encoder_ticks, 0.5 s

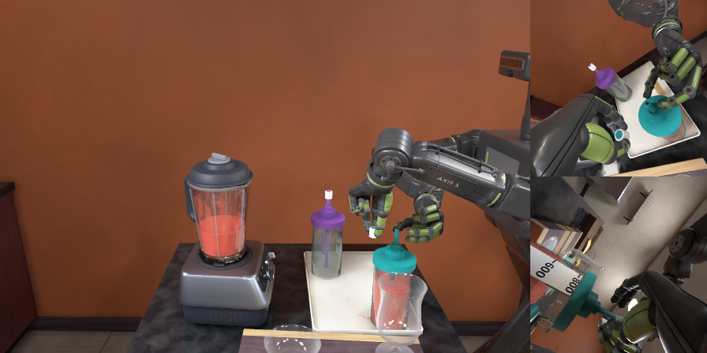R joints 84 3 -95 102 -13 -37 11, 461 257 1164, 90 43 -3, -43 90 6, 24, tips 15 27 124, 24 66 125, 6 66 125, -10 40 66, -22 39 60. L joints 105 44 -83 56 121 -98 -65, 544 300 1195, 0 7 -100, -8 99 6, 12, tips 16 -33 124, 24 -59 125, 7 -61 125, -10 -43 56, -22 -41 51. Torso joints 477. Base. Camera 815 1151 1604, -4 -95 -31, -100 4 -1
3006,2084,971,3211,1897,1625,2172,24,15,27,124,24,66,125,6,66,125,-10,40,66,-22,39,60,3238,2553,1108,2684,3420,935,1305,12,16,-33,124,24,-59,125,7,-61,125,-10,-43,56,-22,-41,51,477,0,0,2048

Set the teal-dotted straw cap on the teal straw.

3063,2119,976,3389,1968,1487,2150,24,15,27,124,24,67,126,6,67,125,-10,41,66,-21,39,59,3248,2629,1145,2899,3455,949,1415,0,16,-45,121,22,-54,124,6,-55,123,-10,-42,56,-21,-41,51,478,0,0,2048
